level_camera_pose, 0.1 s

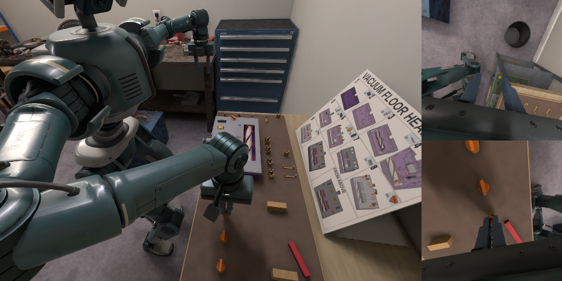R 22 457 247, 0 100 0, -99 0 15, 4. L -50 342 889, 0 100 1, 99 0 -14, 40. Base. Camera 507, -3 66 75, 100 4 0
R506614312500600500401500515004 L487585472500600501599500486040 B500500500

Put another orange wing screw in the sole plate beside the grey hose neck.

R506608312500600500401500515000
